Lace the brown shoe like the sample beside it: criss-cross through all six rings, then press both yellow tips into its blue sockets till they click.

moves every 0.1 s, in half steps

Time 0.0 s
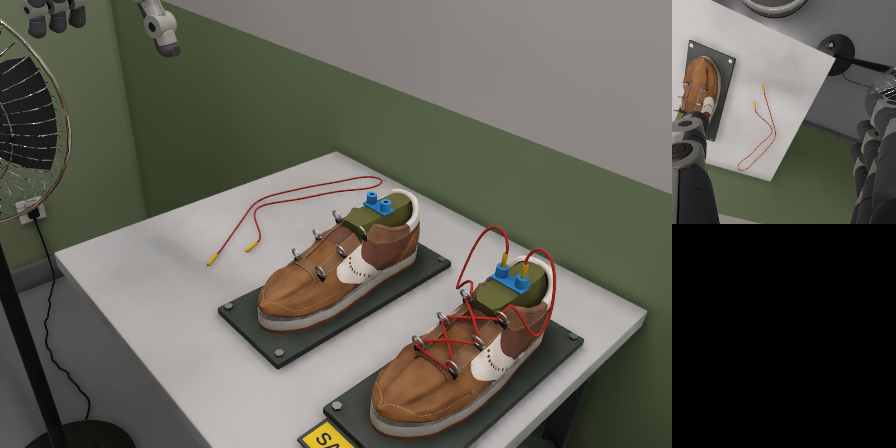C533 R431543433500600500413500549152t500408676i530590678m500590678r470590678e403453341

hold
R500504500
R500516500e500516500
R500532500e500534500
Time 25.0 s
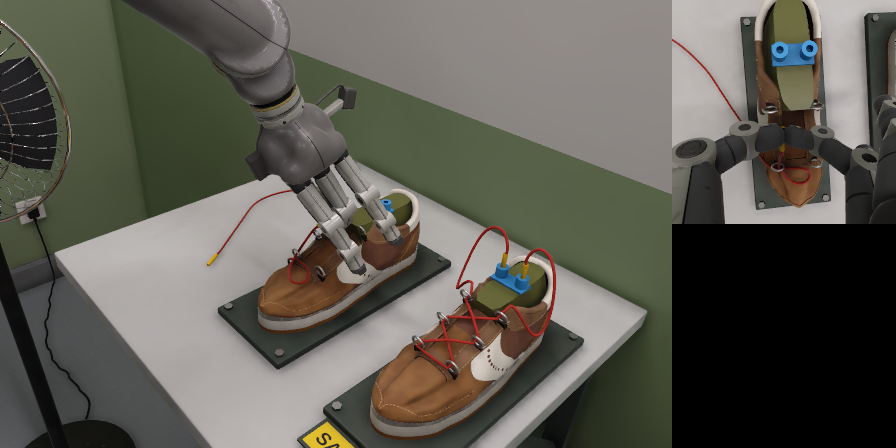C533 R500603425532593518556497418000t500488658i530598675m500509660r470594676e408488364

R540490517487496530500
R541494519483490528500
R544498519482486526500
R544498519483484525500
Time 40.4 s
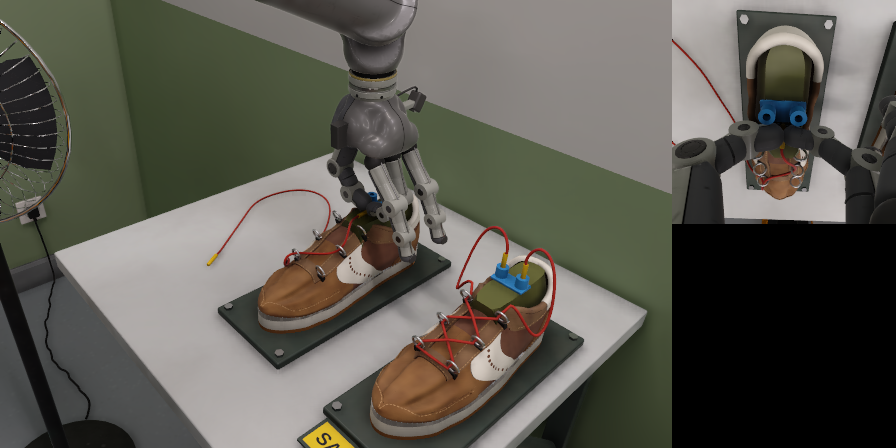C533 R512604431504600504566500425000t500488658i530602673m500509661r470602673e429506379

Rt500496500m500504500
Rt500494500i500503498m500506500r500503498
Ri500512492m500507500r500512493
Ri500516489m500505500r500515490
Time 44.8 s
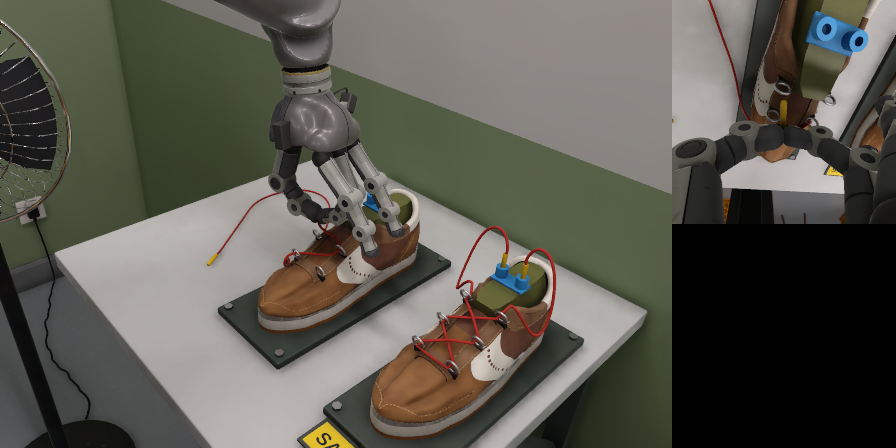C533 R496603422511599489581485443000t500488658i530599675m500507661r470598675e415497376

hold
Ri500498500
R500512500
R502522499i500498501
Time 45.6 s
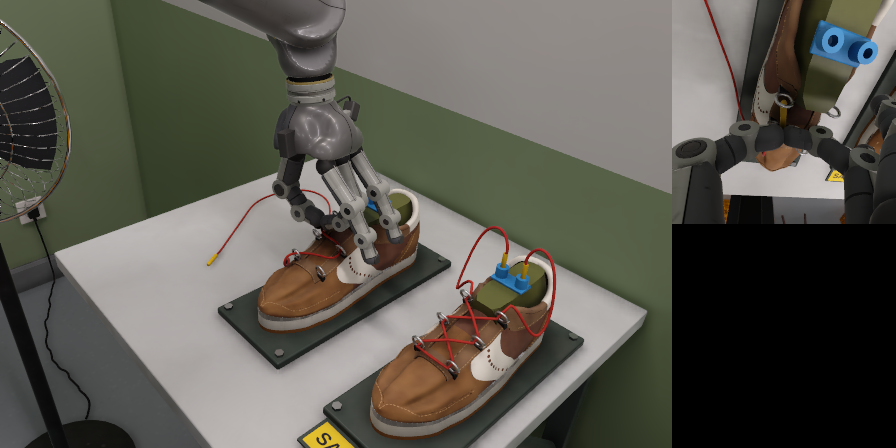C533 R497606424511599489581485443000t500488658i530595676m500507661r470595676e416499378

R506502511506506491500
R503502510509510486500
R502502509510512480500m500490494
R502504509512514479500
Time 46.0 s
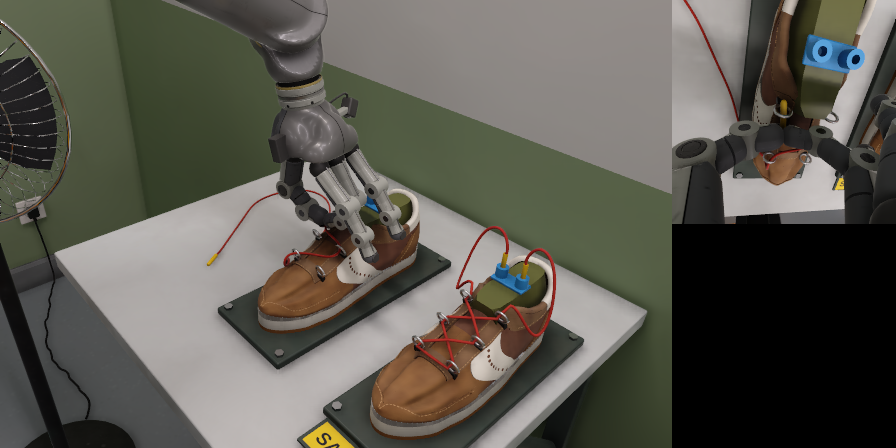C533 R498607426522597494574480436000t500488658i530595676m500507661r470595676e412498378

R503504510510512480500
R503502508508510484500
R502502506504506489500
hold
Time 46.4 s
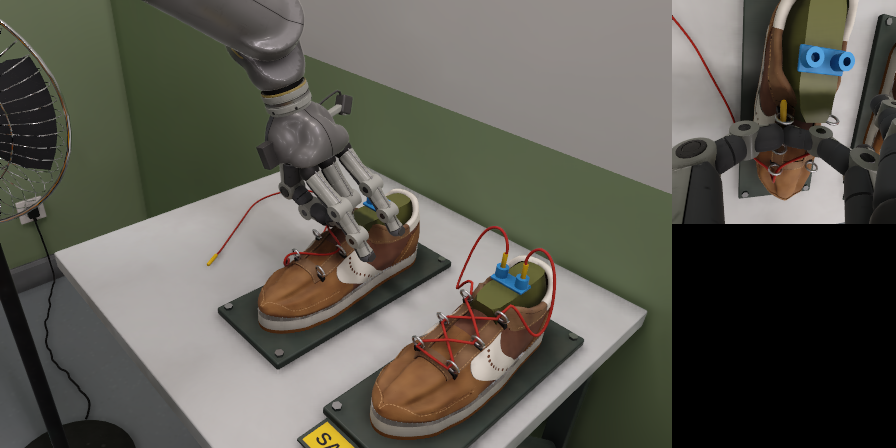C533 R499607428531595497567476430000t500488658i530595676m500507661r470595676e406497378

hold
Rm500491495
Rt500503498i500506497m500495496r500506497
Rt500497499i500517491m500503498r500517491
Rt500492500i500521487m500510499r500523486
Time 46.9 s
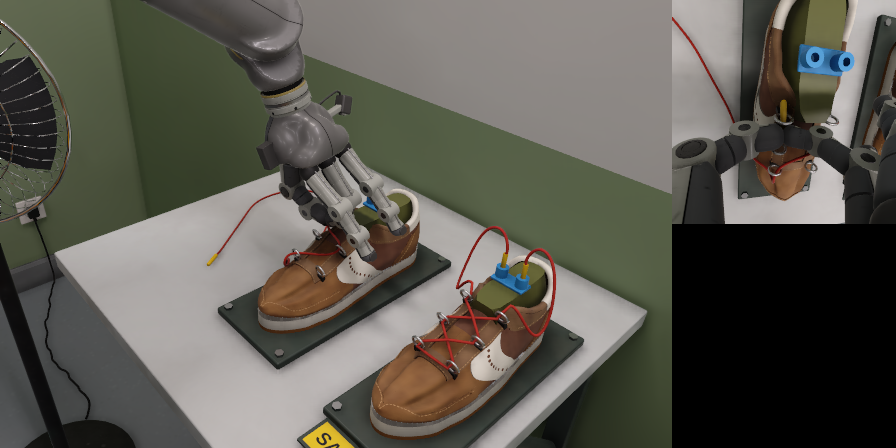C533 R499607428531595497567476430000t500488658i530601674m500508660r470600674e406497378

Rt500491501i500517489m500511500r500517489
Rt500493501i500512491r500514490
Ri500511491m500504501r500510492
hold
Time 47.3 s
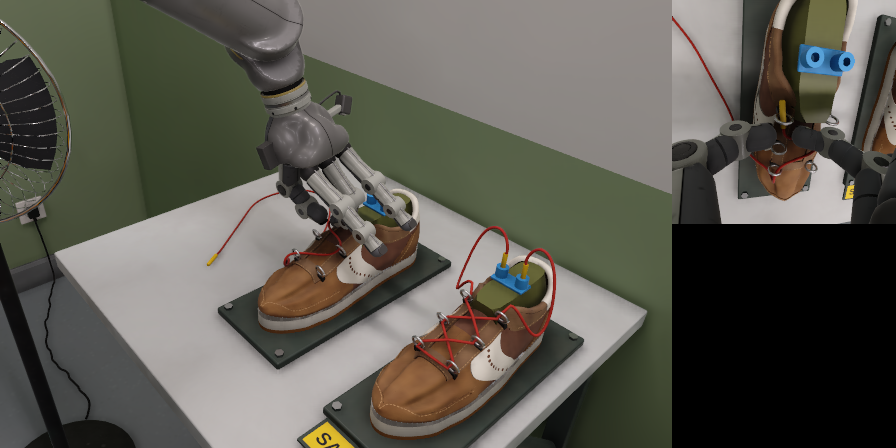C533 R499607428531595497567476430015t500480658i530620661m500518660r470621660e406497378

hold
R498492501
R497486502499502498500
R503484508494502492500
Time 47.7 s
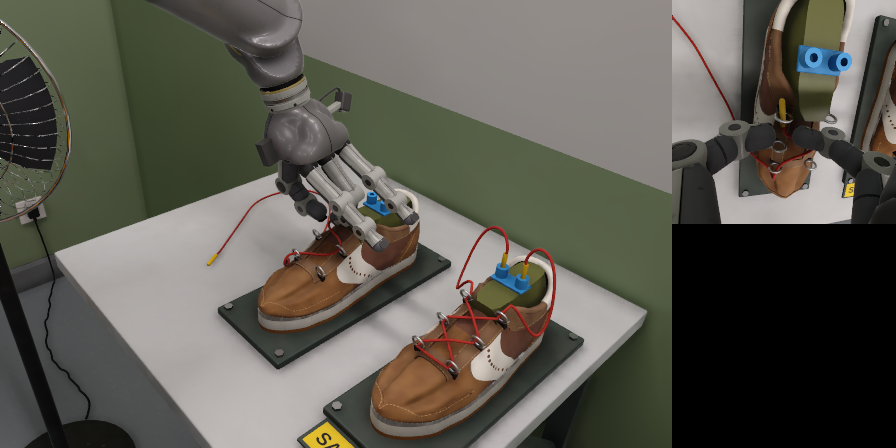C533 R498606428531595496567475430015t500480658i530625657m500518660r470624658e405496378

R512486516488502487500
R515490524482504483500
R518492524482504483500
R512496516489502488500
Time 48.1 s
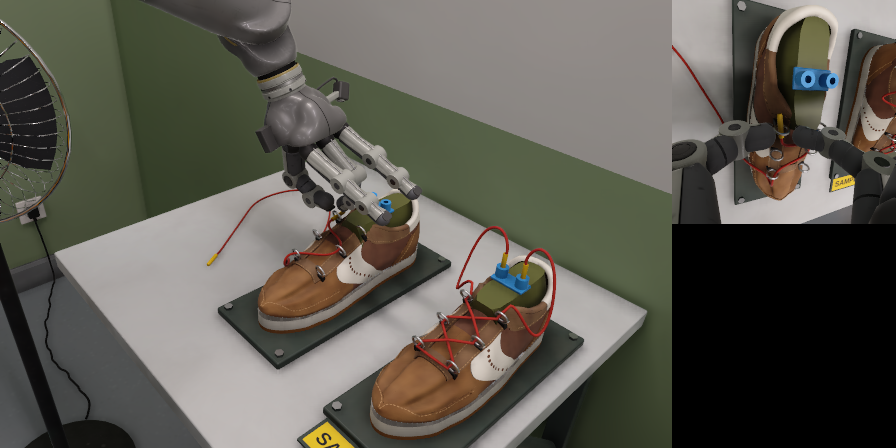C533 R501603432542590485562460432015t500480658i530625657m500518660r470624657e401503386

R506498505
hold
hold
R500506503486504495500t500502500
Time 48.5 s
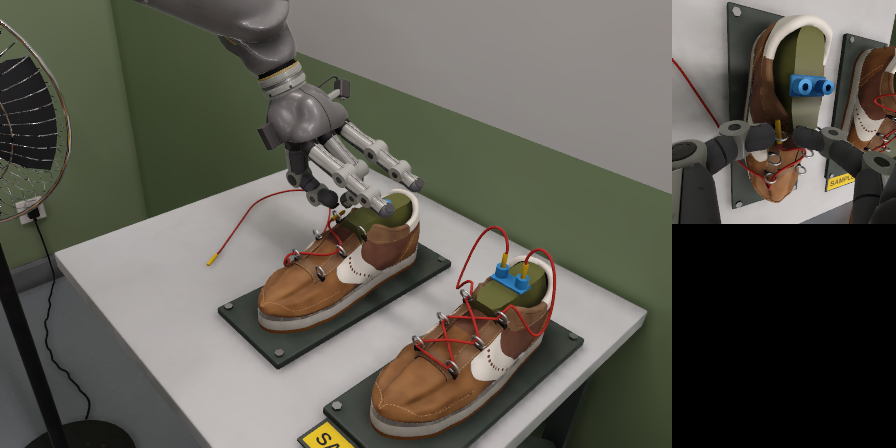C533 R502603433543589484561458433015t500480658i530625657m500518660r470624657e400505388

R500508507473510490500m500498500
R500512513467512489500
R500512507468512491500
R504512499478510494500
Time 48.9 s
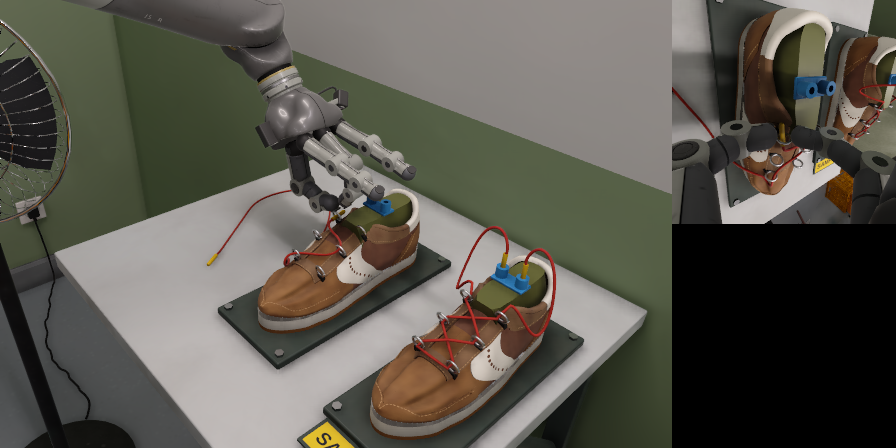C533 R502605434547579461552440439012t500481658i530625657m500517660r470624657e399519399

R506514498488504497500
hold
hold
R500500500500500500500t500504500m500496500
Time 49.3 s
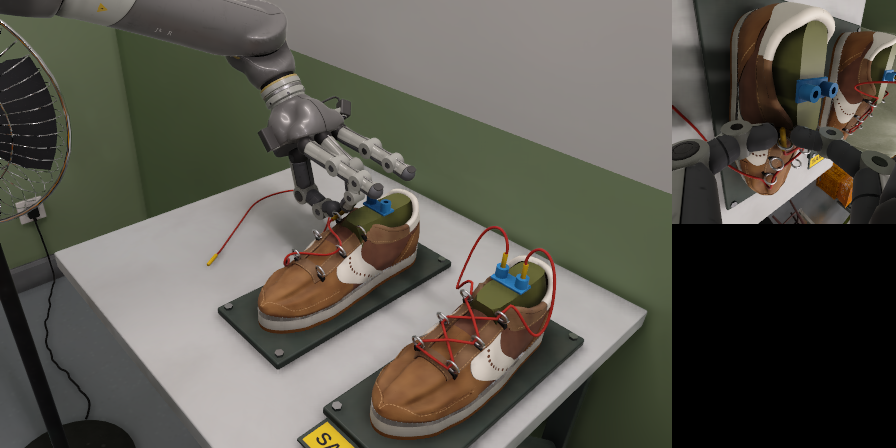C533 R503606434547577456550436442012t500482658i530625657m500516660r470624657e400523402

Rm500495500
R502500499t500504500m500495500
Rt500504500m500495500
Rt500504500m500495500
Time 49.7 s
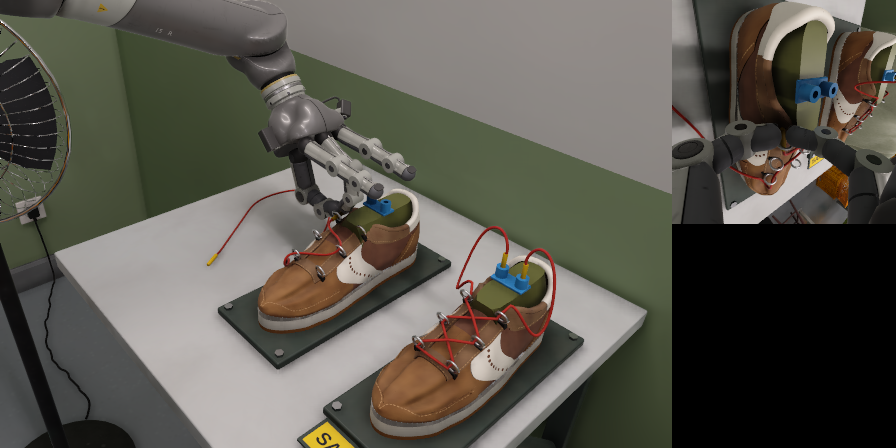C533 R503606433547576456550436442003t500486658i530625657m500511660r470624657e400524402

Rt500504500m500495500
Rt500504500
Rt500503497i500498502m500494496r500499501
Ri500494505r500497502
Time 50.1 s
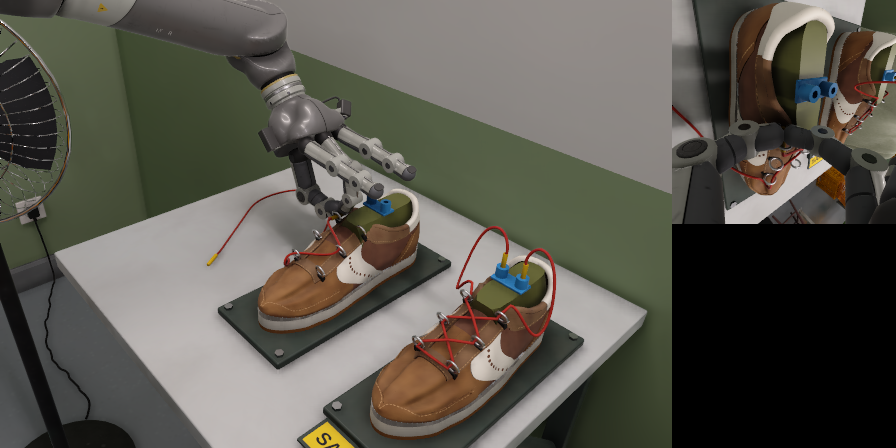C533 R503606433547576456550436442000t500488659i530625657m500509661r470624657e400523402

Rt500505496i500493506m500491494r500496504
Ri500493505m500491495r500496504
R500500500502500499500t500506497i500494505m500490495r500493505
R500496500507500492500t500507496i500494504m500489494r500496503
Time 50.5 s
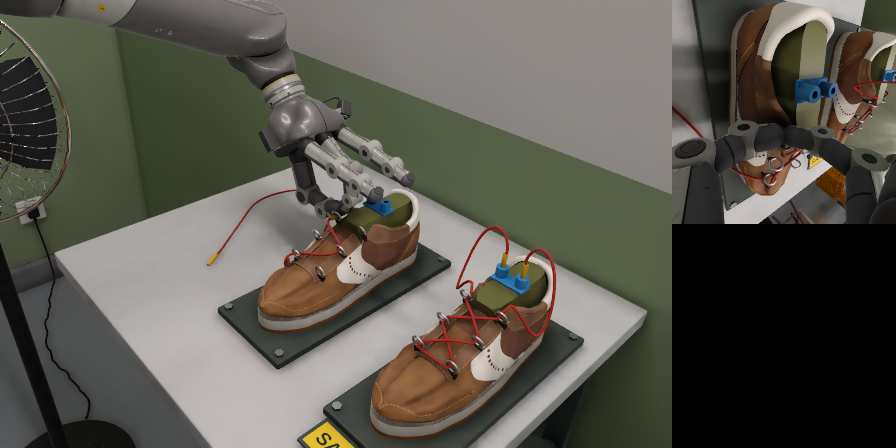C533 R503607433547577456550436441000t500488658i530617663m500509660r470619662e400523402

R502494499514500489500i500495504
R504492499522498493500t500508496i500496503m500488493r500503498
R506492501529496496500t500508495i500497502m500487492
R508492504533496498500
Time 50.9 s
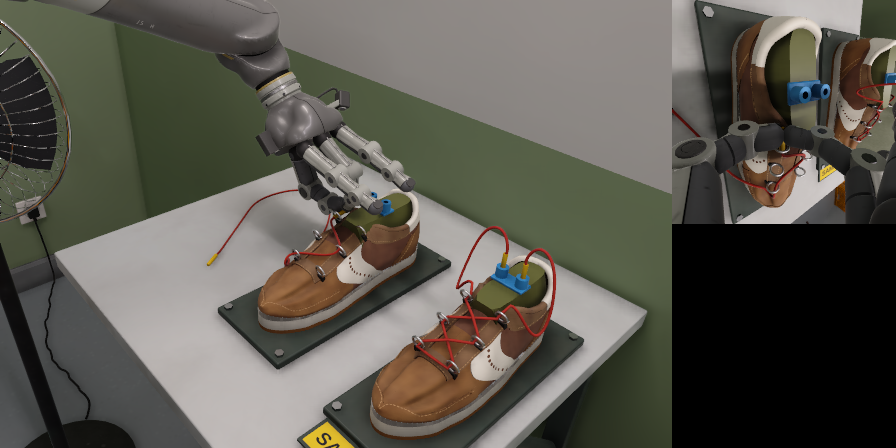C533 R505605434552580469547443432000t500488658i530612667m500509661r470614666e396516397

R508490507532494499500t500509495i500497502m500486492r500501499
R514484509528494497500t500509494i500497502m500485491
R518480514526494498500
R519476516527492500500t500510494i500497502m500484490r500501499
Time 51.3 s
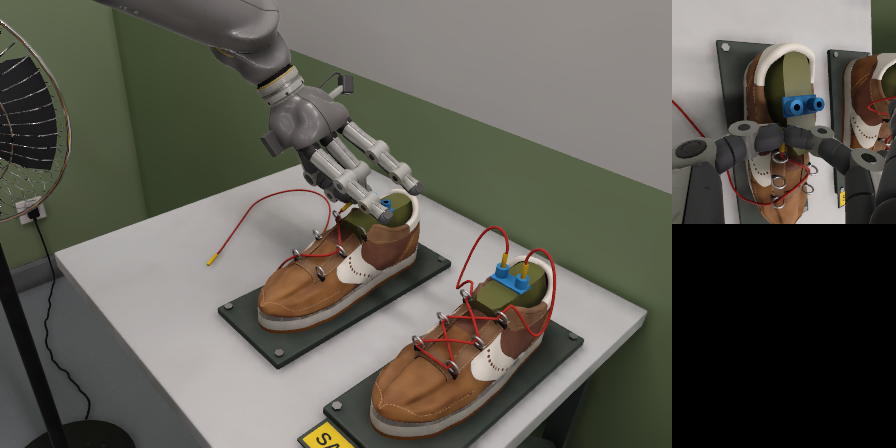C533 R507602437554583490549458423000t500488658i530608669m500508661r470612667e396507390

R521474515527490503500i500497502m500483489r500501499
R513482508517494502500
Rt500511493i500498501m500481488
hold
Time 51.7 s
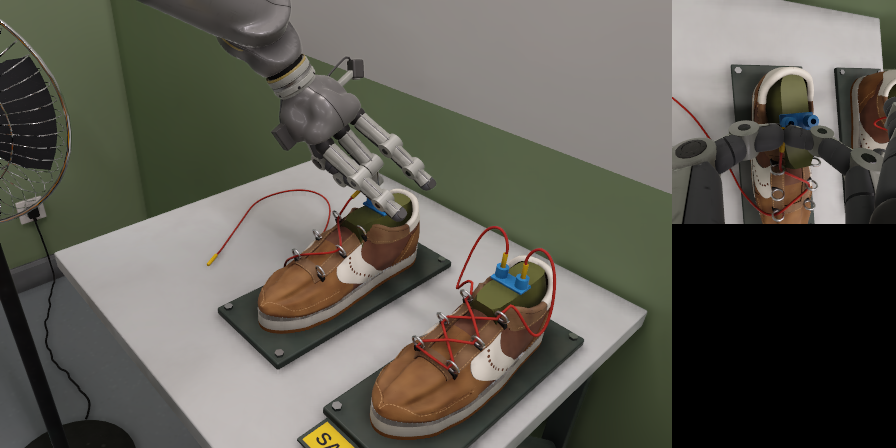C533 R510599439554584503553469421000t500488658i530606671m500508661r470609670e400501384

Rt500512492i500498501m500480487r500503498
Rt500513492i500497501m500480486
Ri500496502m500479485r500502498
R493500508500492503500
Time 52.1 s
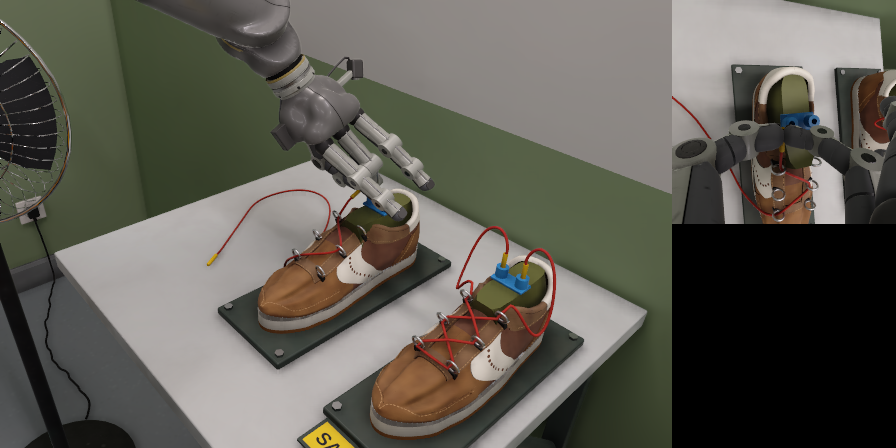C533 R510599439554584503553469421000t500488658i530602673m500508661r470611668e400501384

R483498518495478506500t500514491i500497502m500478484r500499500
R477496522493468508500
R475496526492464509500t500515490i500496502m500476483r500503498
R475496526492466509500
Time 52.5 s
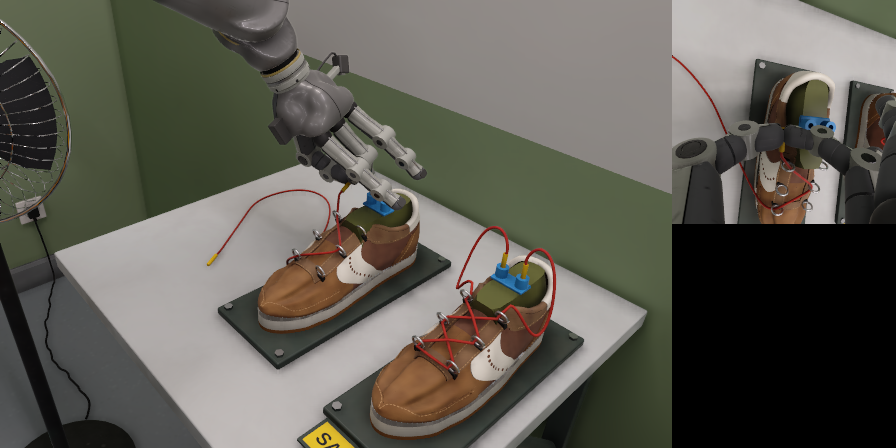C533 R505598444548587509570468436000t500488658i530599675m500508661r470604673e403498380

R475496526492466509500
R473498527492466509500i500497501m500475482r500503498
R475498526493466508500
R475498526494466509500
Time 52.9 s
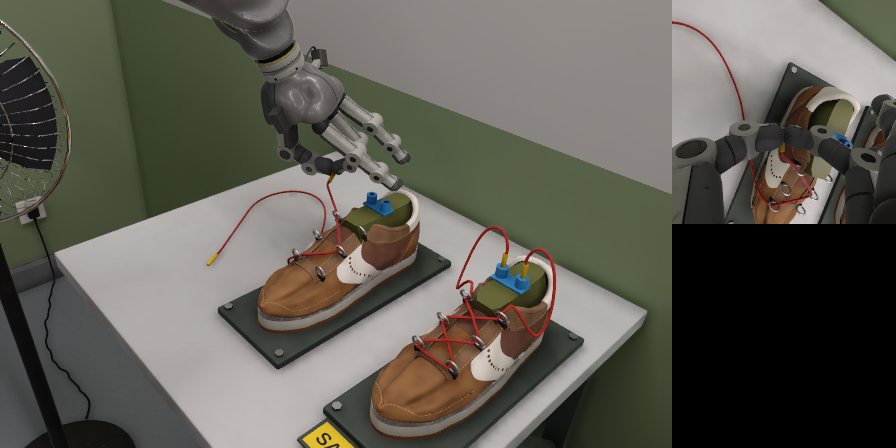C533 R500598450540591515586469459000t500488658i530595676m500508661r470605672e408496376

R475496526493466510500
R475500531492466509500
R475506536490468507500
R474512542490470507500
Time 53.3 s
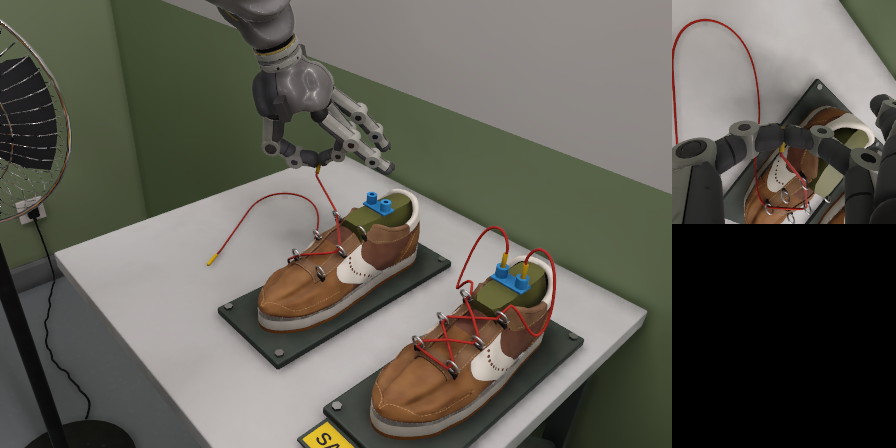C533 R494598457529594517595473484000t500488658i530595676m500508661r470605672e413497376

R476518548490474507500
R476526555489476506500
R476534562488478504500
R474538569487478502500
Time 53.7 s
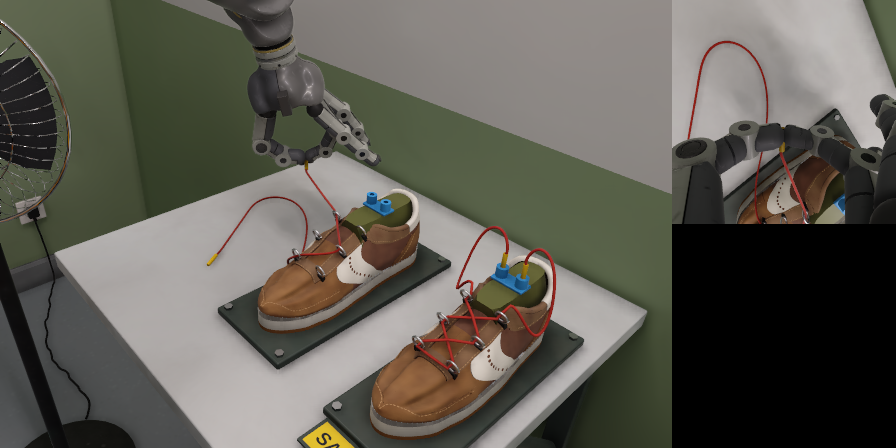C533 R488604469522597514597477505000t500488658i530595676m500508661r470605672e417505384

R476540572487480502500
R475542573487480502500
R476542572487480502500
R477542567487482502500
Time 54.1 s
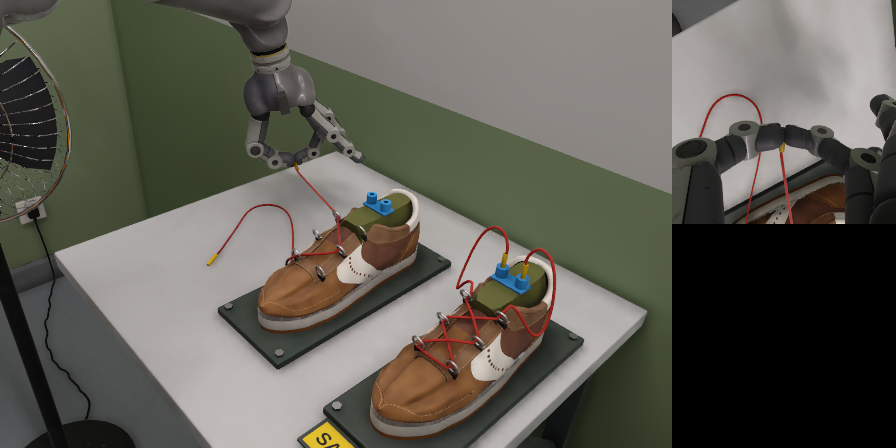C533 R483613485519598506595480523000t500488658i530595676m500508661r470605672e421524397

R481540559488482501500
R491538532494486502500
R506534488501494502500
R518530457507498502500
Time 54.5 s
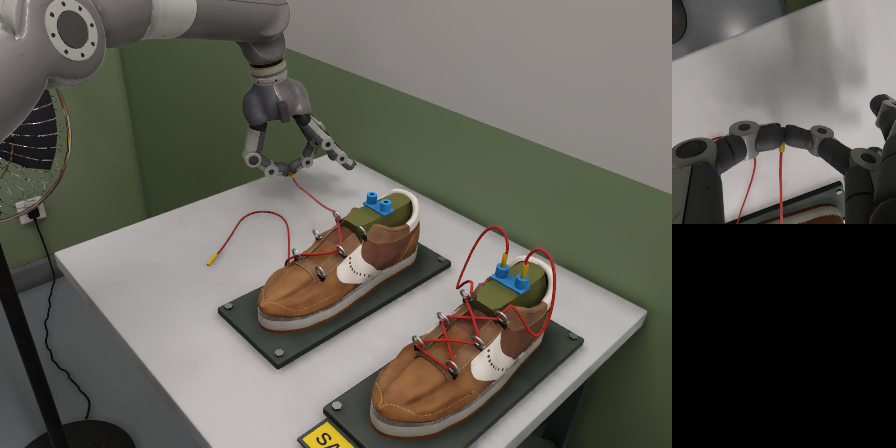C533 R481622491517599502593484533000t500488658i530595676m500508661r470605672e423537403

R517530452
R511538464504500502500
R504540482503500500500
R504530492
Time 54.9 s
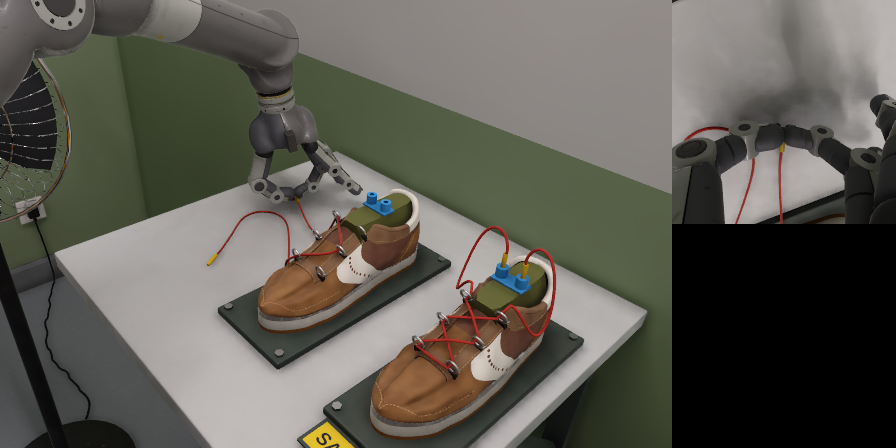C533 R483630483516599505593483533000t500488658i530595676m500508661r470605672e424529399

R502520496
hold
R500500500
hold
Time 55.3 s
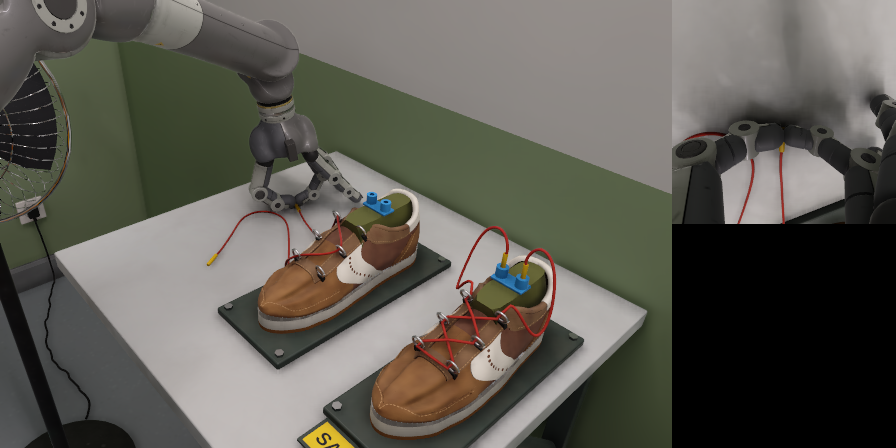C533 R483632483516599506593483533000t500488658i530595676m500508661r470605672e424530400

hold
Rt500511493m500482488r500502499
Rt500503498m500494497r500501500
Rt500499500m500501500
Rt500497500m500502500
Rt500496500m500504500
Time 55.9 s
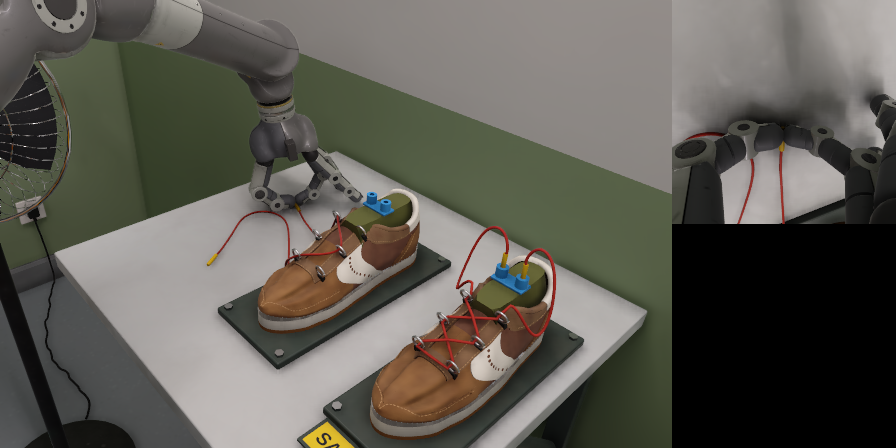C533 R483632483516599505593483533000t500487659i530595676m500509661r470605672e424530400

Rt500493500i500507497m500508500r500505497
R500500500t500495499i500518490m500507499r500508495
Ri500520489r500514490
Ri500518488r500509493
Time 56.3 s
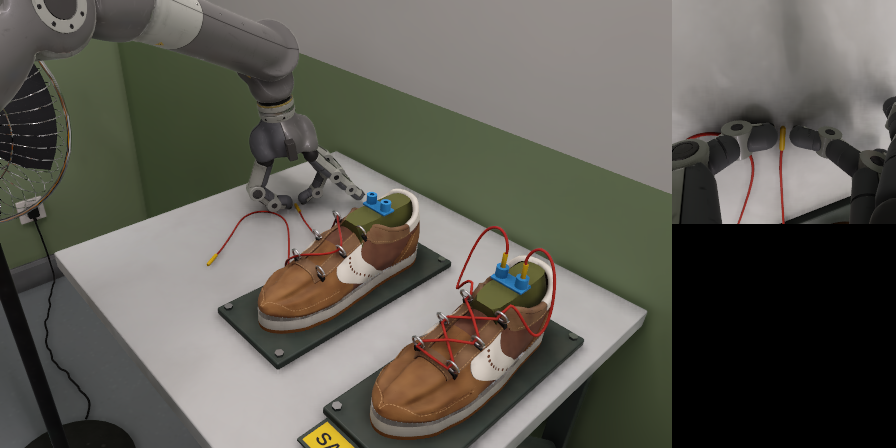C533 R483632483516599505593483533011t500482658i530609669m500516660r470611668e424530400

Ri500514490
R500496500i500510492r500505496
R498482497500494500500r500506495
R494470492500486500500i500503497
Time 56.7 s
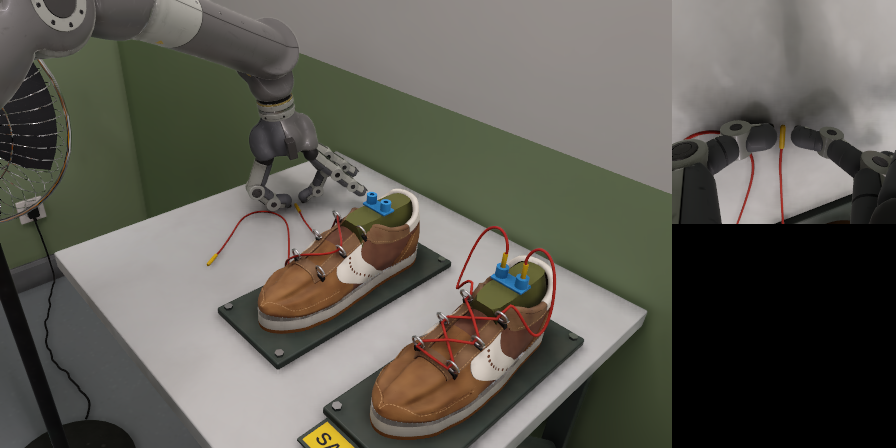C533 R483631483516599506592483534012t500481657i530624658m500517660r470616665e424529399

R489474481498468501500r500505496
R481482474497452502500r500505496
R477486469497444502500i500504497r500505496
R476486468497442502500i500503497r500505496
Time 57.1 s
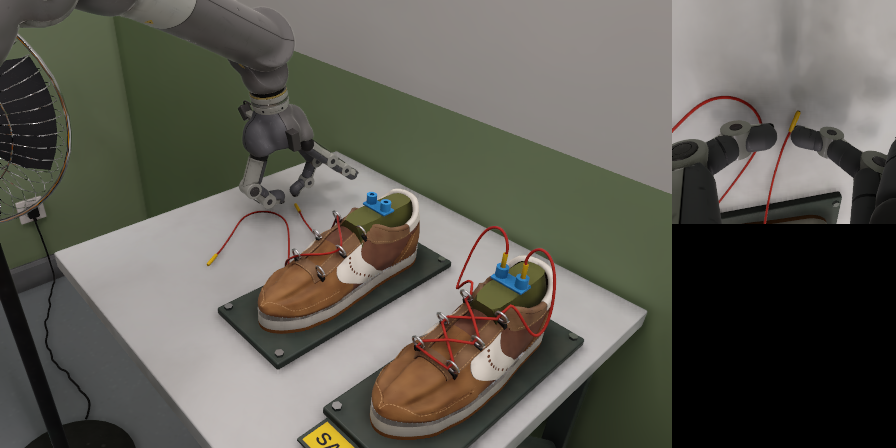C533 R479626478513599509577485562013t500481657i530621660m500517660r470621661e425519393

R478486467497442502500i500504496r500504496
R477488469497442502500i500501499
R477488469497442502500r500503497
R477488469495442504500r500505496
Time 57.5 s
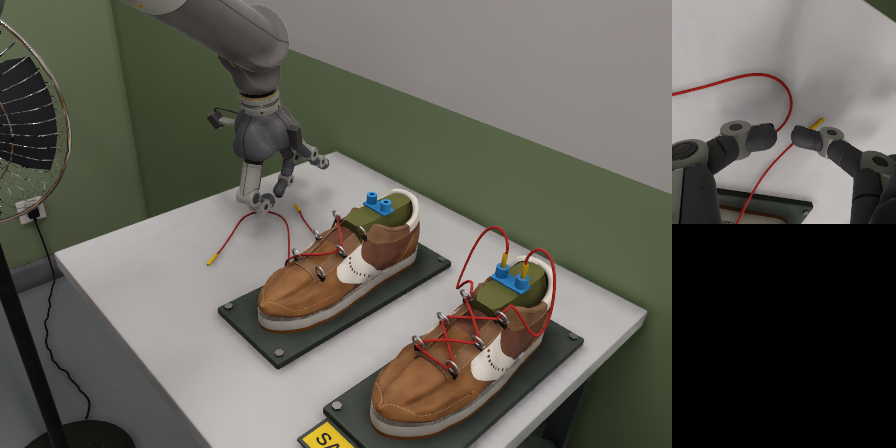C533 R474624471507599511541487590013t500481658i530625657m500517660r470621660e428511385

R479488468495442504500
R476490468497442502500r500504496
R476494468497442502500r500501499
R477496469496442501500
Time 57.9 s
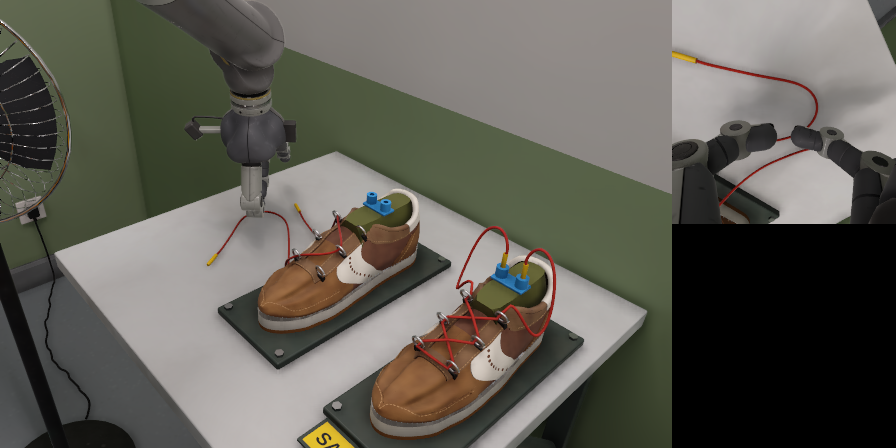C533 R469621464501599511498489599013t500481658i530625657m500517660r470625656e431506378

R477500469497442500500
R476502468497442500500
R476504468497442500500
R477506469497442500500
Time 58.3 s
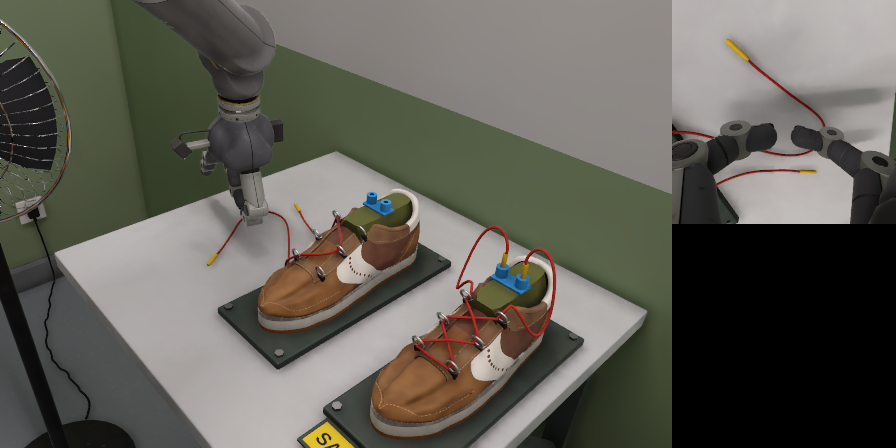C533 R463622457497600508454491588013t500481658i530625657m500517660r470625657e433502373

R476506468497444500500
R476504468496444498500
R477504469496442498500
R477506469497442500500
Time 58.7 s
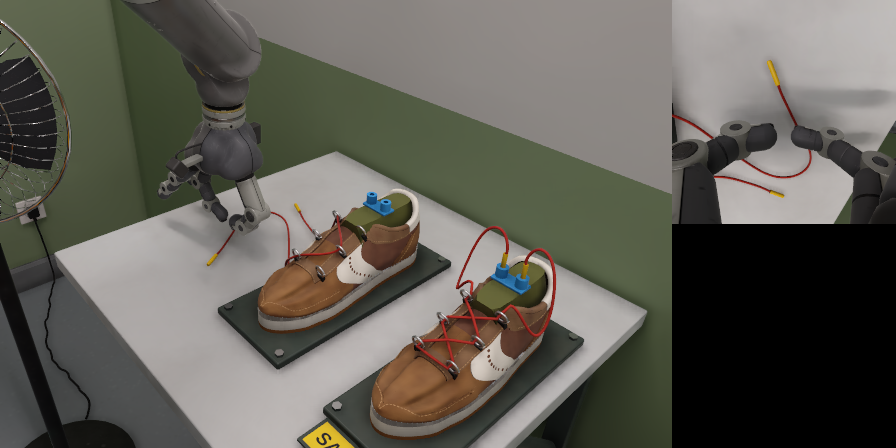C533 R458623450496600504420494560013t500481658i530625657m500517660r470625657e434500368

R479508468497444500500
R481512471497452500500
R487524482500468500500
R494532492500486500500
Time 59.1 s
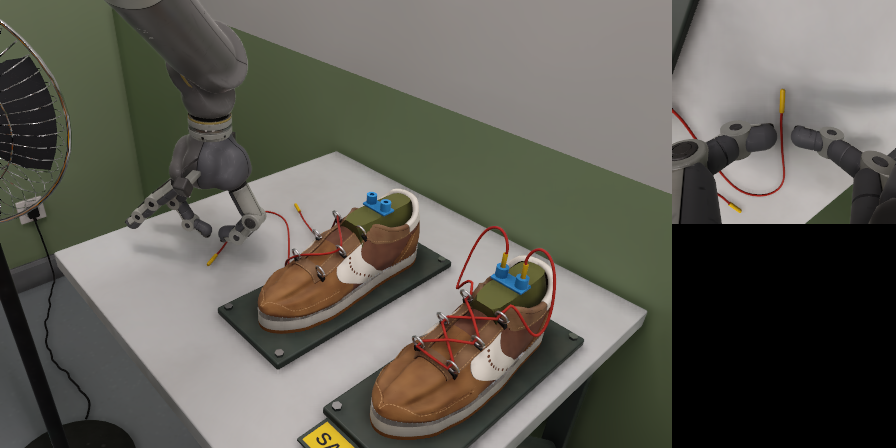C533 R454626444495600502404495528013t500481658i530625657m500517660r470625657e436499366

R499520498
R498506501
R500500500500500500500
hold
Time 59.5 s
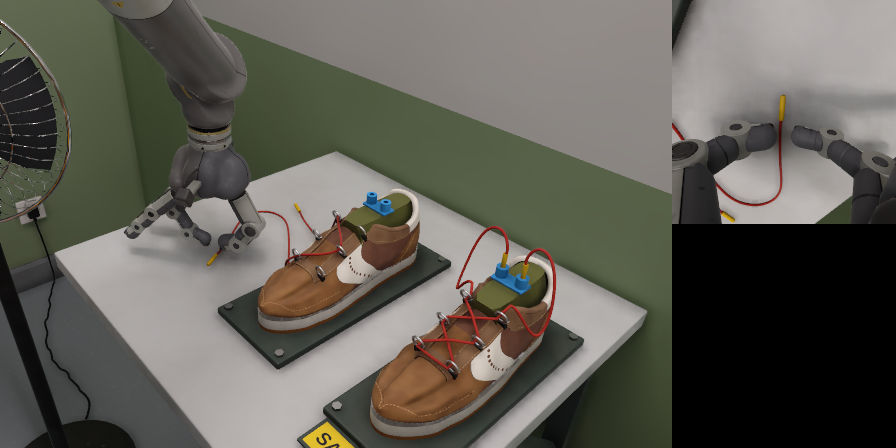C533 R454629444495600502404495527013t500481658i530625657m500517660r470625657e436500367

R502502499498500501500
R500510500494504502500
R501520502491506502500
R501520502494504502500
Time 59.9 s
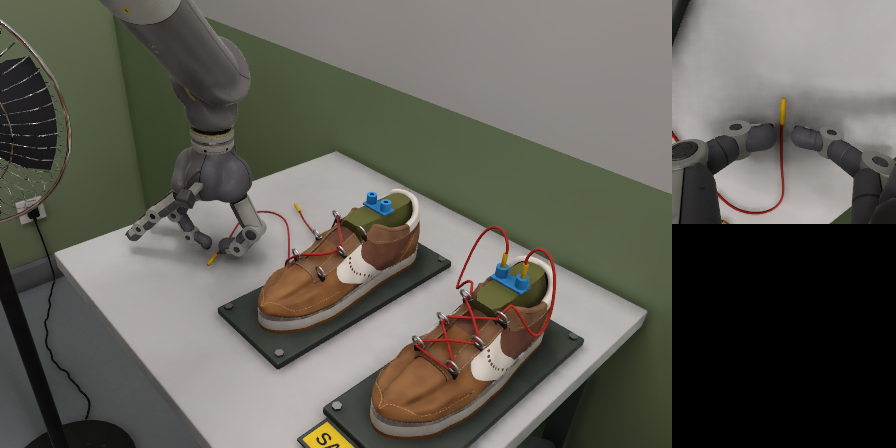C533 R454631444494600498404495529013t500481658i530625657m500517660r470625657e437502369

R500514500
R500504500500502500500
hold
hold
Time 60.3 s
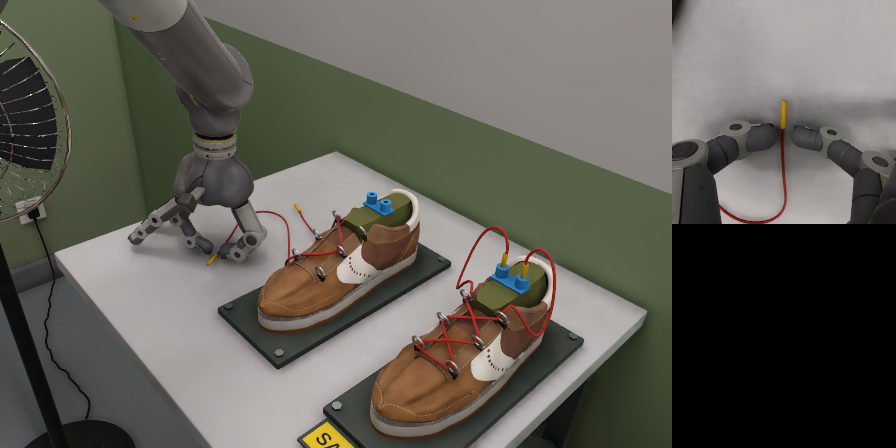C533 R454633444494600497405495530013t500481658i530625657m500517660r470625657e438504370

Rt500505500m500495500
hold
Rm500495500
Rt500504500m500495500
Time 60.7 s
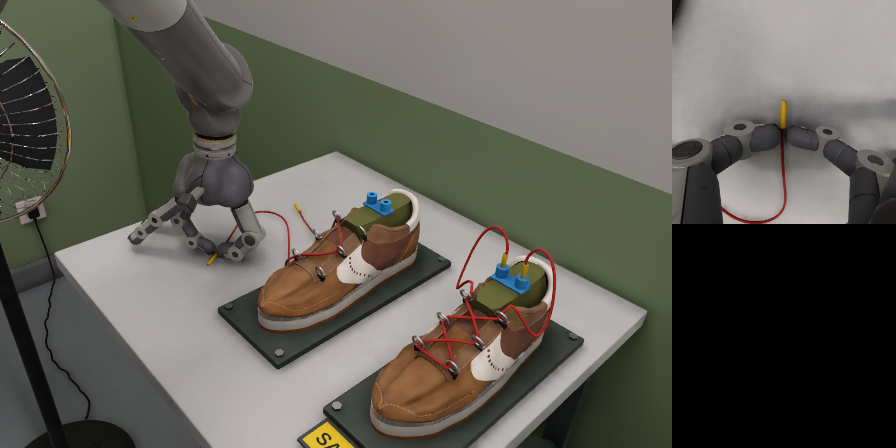C533 R454633444494600497405495530004t500485658i530625657m500513660r470625657e438504370

Rt500503500m500495500
Rt500503500m500495500
Rt500504500
Rt500501499m500496498r500499501
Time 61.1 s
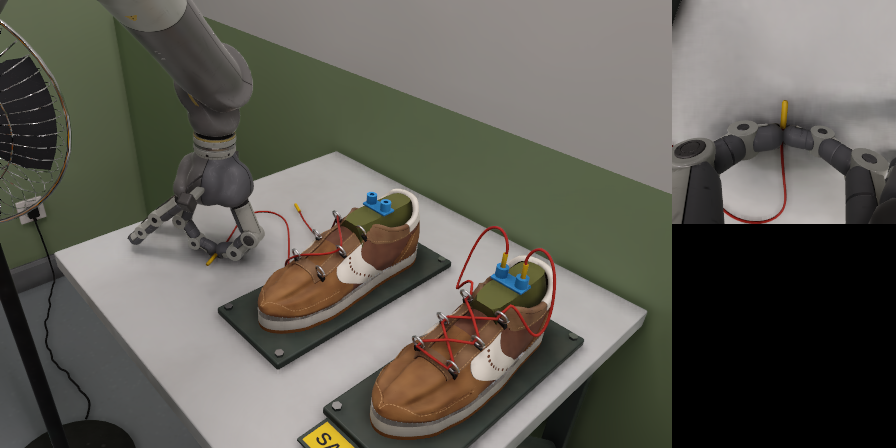C533 R454633444494600497405495530000t500487658i530625657m500509661r470625657e438504370

Rt500506496i500494505m500489493r500495504
Rt500510494i500493506m500483489r500493506
Rt500508495i500493506m500486492r500493506
R500498500t500508495i500492506m500486491r500492506
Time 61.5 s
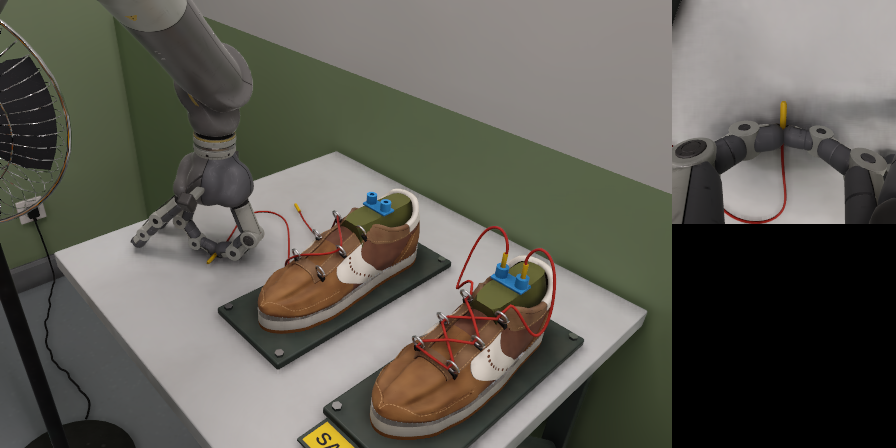C533 R454633444494600497405495530000t500488658i530619662m500508660r470619662e438504370

R500490500t500508495i500492506m500485491r500492506
R500476500t500509495i500492506r500492506
R500462500i500492505m500485490r500492505
R500452500t500509494i500492505m500484490r500492505
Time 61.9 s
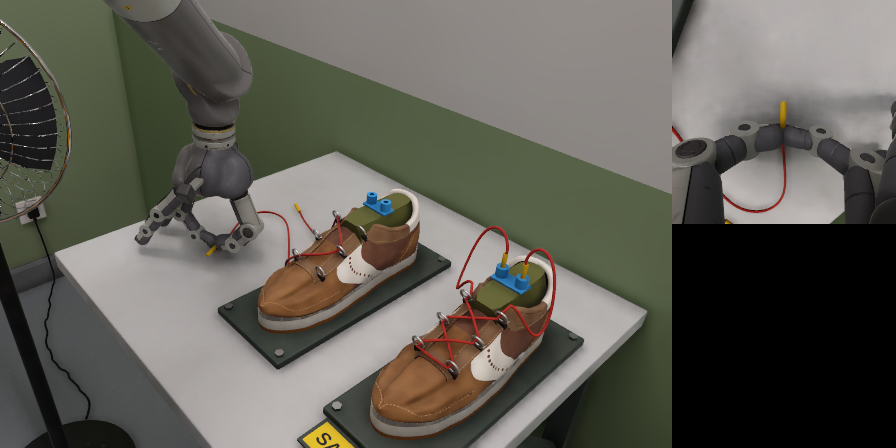C533 R454628444494600497405495530000t500488658i530610669m500507660r470610668e437501369

R500446500t500510494i500492505r500492505
R500448500i500492504r500492505
R502468499m500483489r500493504
Ri500496502r500496502
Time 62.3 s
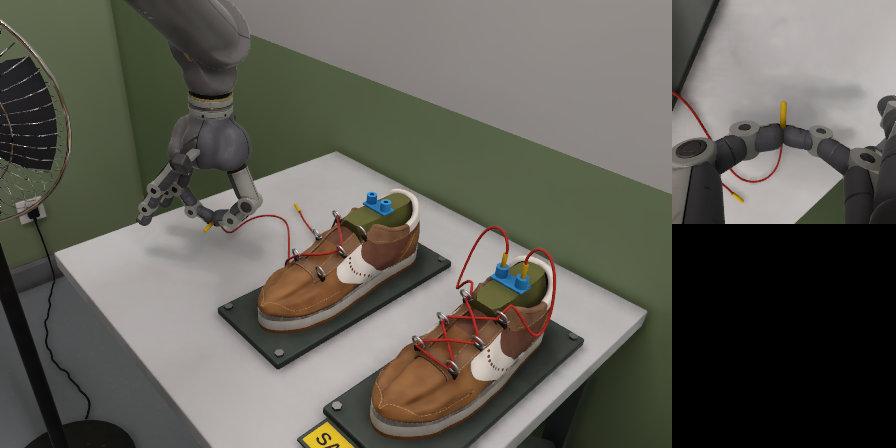C533 R454618444494600497405495530000t500488658i530600674m500507661r470601674e434497365

Rt500511493i500495502m500482488
Rr500499500
Rr500498501
Rm500481488
Rr500497501
Rt500512493m500481487r500498500
hold
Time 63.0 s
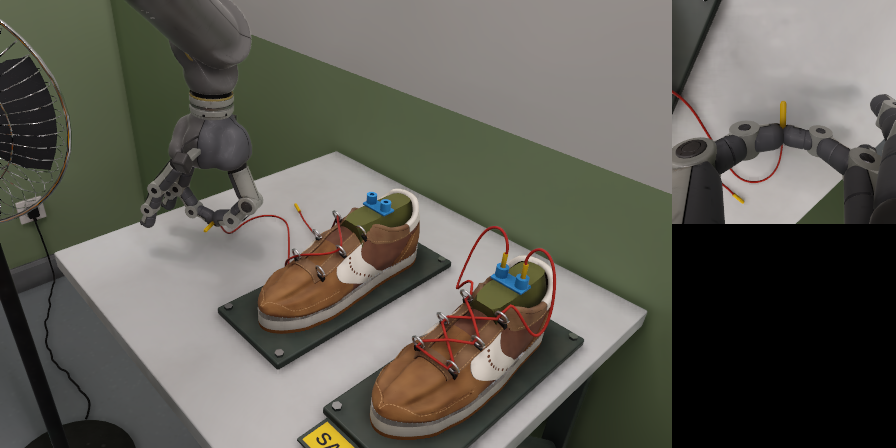C533 R454618444494600497405495530000t500488658i530595676m500507661r470596676e434498365

R500496500500508500500r500499500
R503482500498530501500
R505470504500552503500
R505468504502560503500
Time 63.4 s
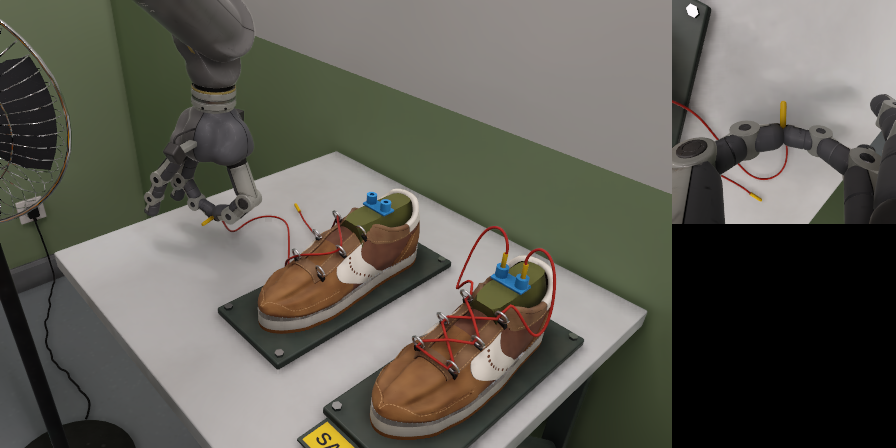C533 R455615444492600498414494550000t500489658i530595676m500507661r470595676e433496364

R505468504502560503500
R507468502500560503500
R507466502500562503500
R507468502501562502500
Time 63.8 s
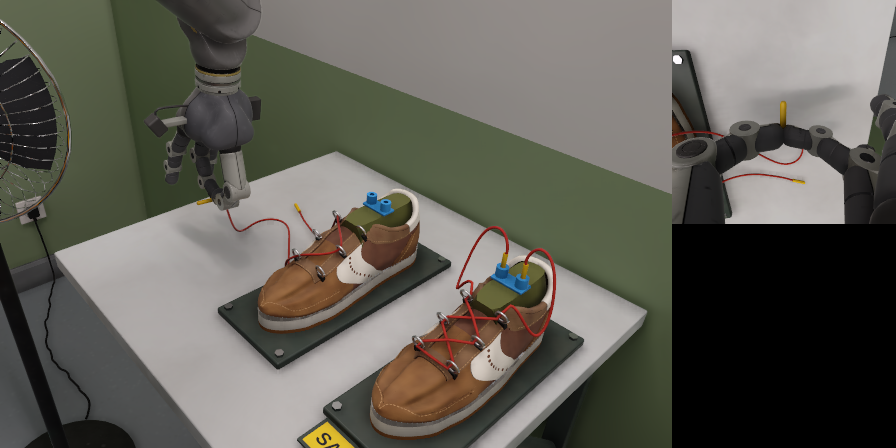C533 R456608445490599503447492584000t500489658i530595676m500507661r470595676e429493362

R507468502501560502500
R505468504502560503500
R507468502502560503500
R506468501500560503500
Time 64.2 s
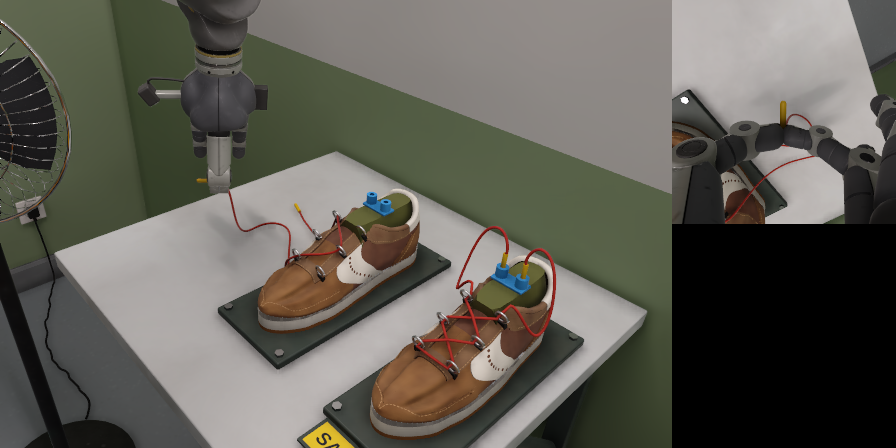C533 R457600446492599509491490599000t500489658i530595676m500507661r470595676e424490359

R506468501500562503500
R507474500501562502500
R509480496503560500500
R511488492503560500500
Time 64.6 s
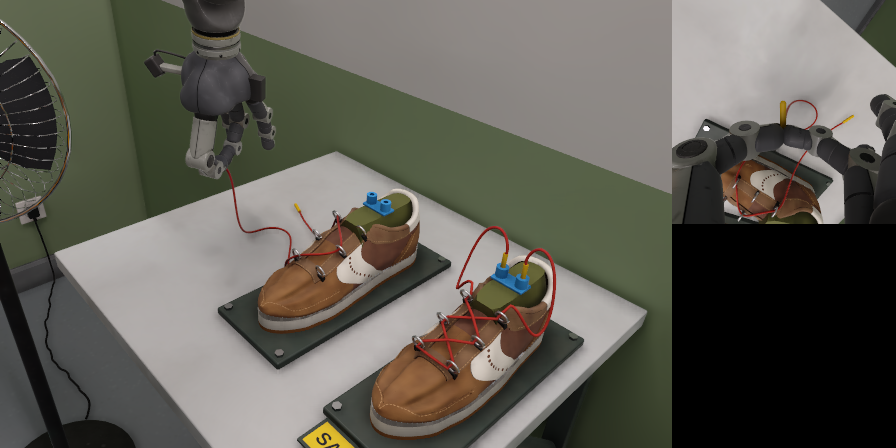C533 R459595445495599513537490592000t500489658i530595676m500507661r470595676e419487357

R515494486504560499500
R515502484506560498500
R517508480505560496500
R518514477504560495500
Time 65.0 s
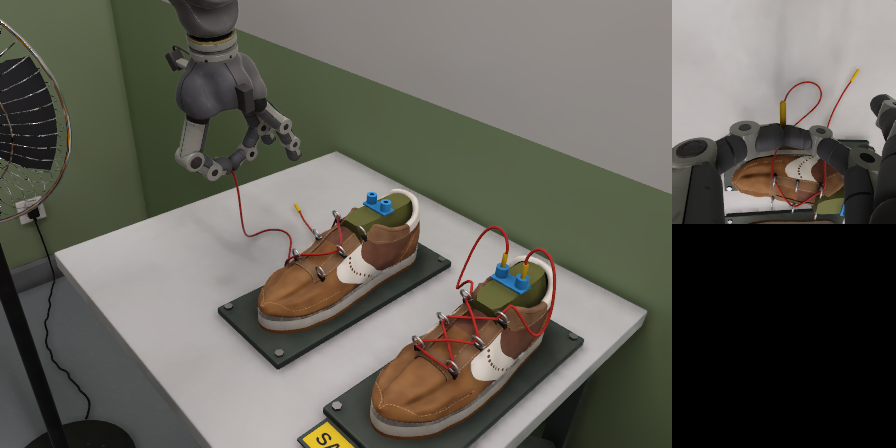C533 R463595442504598517575486565000t500489658i530595676m500507661r470595676e415484354

R519516476505560494500
R521516475505560494500
R521516475504562495500
R521516477505562496500
